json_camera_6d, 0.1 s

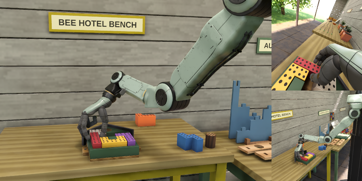R -173 187 1137, 4 100 -9, -97 2 -25, 39, tips 20 26 149, 31 84 150, 9 85 150, -13 51 69. Base. Camera 460, 2 -98 -18
{"arm": {"position": [-0.173, 0.187, 1.137], "rotation": [0.252, -0.095, -0.963, -0.967, 0.017, -0.255], "gripper": 0.039, "thumb": [0.020, 0.026, 0.149], "index": [0.031, 0.084, 0.150], "middle": [0.009, 0.085, 0.150], "ring": [-0.013, 0.051, 0.069]}, "base": [0.000, 0.000, 0.000]}

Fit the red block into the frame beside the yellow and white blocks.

{"arm": {"position": [-0.172, 0.186, 1.137], "rotation": [0.248, -0.095, -0.964, -0.968, 0.017, -0.250], "gripper": 0.044, "thumb": [0.020, 0.025, 0.149], "index": [0.031, 0.087, 0.150], "middle": [0.009, 0.088, 0.150], "ring": [-0.013, 0.050, 0.075]}, "base": [0.000, 0.000, 0.000]}
